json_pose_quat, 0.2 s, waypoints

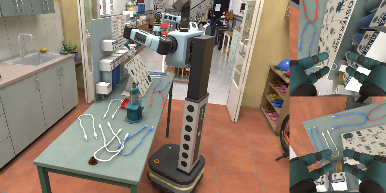R 457 -289 392, 0 0 -100, -19 98 0, 22, tips 19 -19 109, 19 19 109, -19 19 109, -19 -19 109. L 515 -3 337, 0 0 -100, 76 65 0, 36, tips 19 26 111, 19 -26 111, -19 -26 111, -19 26 111. Base. Camera -642 1472 722, 52 -76 -40, -82 -58 3
{"right": {"position": [0.457, -0.289, 0.392], "rotation": [0.001, 0.094, -0.996, 0.000], "gripper": 0.022, "thumb": [0.019, -0.019, 0.109], "index": [0.019, 0.019, 0.109], "middle": [-0.019, 0.019, 0.109], "ring": [-0.019, -0.019, 0.109]}, "left": {"position": [0.515, -0.003, 0.337], "rotation": [0.000, 0.417, 0.909, 0.001], "gripper": 0.036, "thumb": [0.019, 0.026, 0.111], "index": [0.019, -0.026, 0.111], "middle": [-0.019, -0.026, 0.111], "ring": [-0.019, 0.026, 0.111]}, "base": [0.000, 0.000, 0.000]}

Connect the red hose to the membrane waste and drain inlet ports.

{"right": {"position": [0.457, -0.290, 0.389], "rotation": [0.001, 0.006, -1.000, 0.003], "middle": [-0.019, 0.020, 0.109]}, "left": {"position": [0.513, -0.003, 0.313], "rotation": [0.000, 0.546, 0.838, 0.002], "ring": [-0.019, 0.027, 0.111]}}
